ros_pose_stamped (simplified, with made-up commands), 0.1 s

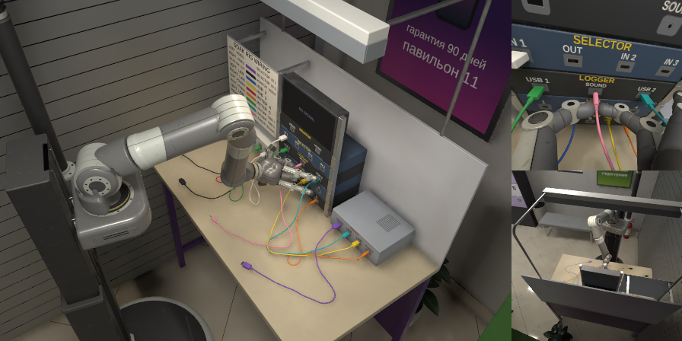R 727 146 152, 93 13 -34, 17 -98 9, 4, tips 0 -15 158, 30 125 157, 0 12 161, -30 124 158. Camera 146 -994 1338, 25 68 -69, 94 -35 0
pose: {position: {x: 0.7272, y: 0.1459, z: 0.1521}, orientation: {x: -0.814, y: -0.097, z: -0.573, w: 0.013}}
gripper: {position: 0.0036}
thumb: {thumb_x: 0.0000, thumb_y: -0.0152, thumb_z: 0.1580}
index: {index_x: 0.0303, index_y: 0.1246, index_z: 0.1568}
middle: {middle_x: 0.0000, middle_y: 0.0117, middle_z: 0.1605}
ring: {ring_x: -0.0303, ring_y: 0.1236, ring_z: 0.1581}

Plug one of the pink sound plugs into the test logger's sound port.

pose: {position: {x: 0.7295, y: 0.1464, z: 0.1521}, orientation: {x: -0.814, y: -0.097, z: -0.573, w: 0.013}}
gripper: {position: 0.0000}
thumb: {thumb_x: 0.0000, thumb_y: -0.0102, thumb_z: 0.1550}
index: {index_x: 0.0303, index_y: 0.1196, index_z: 0.1608}
middle: {middle_x: 0.0000, middle_y: 0.0037, middle_z: 0.1555}
ring: {ring_x: -0.0303, ring_y: 0.1216, ring_z: 0.1601}
